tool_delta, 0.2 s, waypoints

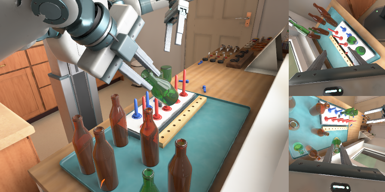R 4 176 420, 46 71 53, 53 -70 48, 26. L 105 200 816, -16 83 -54, -35 46 81, 88. Base. Camera 498, -2 47 88, 100 5 0

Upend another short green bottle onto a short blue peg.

R519524501478503497490 L498481480514517496500 B500500500
